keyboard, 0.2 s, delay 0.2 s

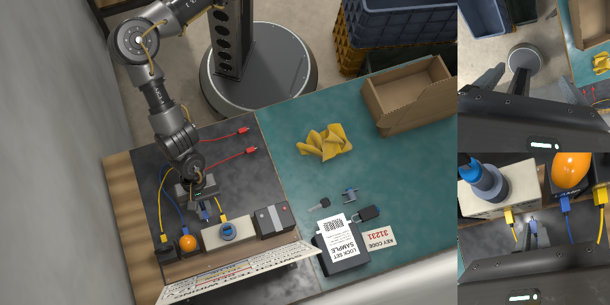R -120 1240 259, 14 88 -45, -95 0 -31, 14. L 404 929 906, 0 100 0, -34 0 -94, 110. Base. Camera 1301, -4 94 33, 100 4 0

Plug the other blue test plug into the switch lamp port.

R> d2 s7 x14
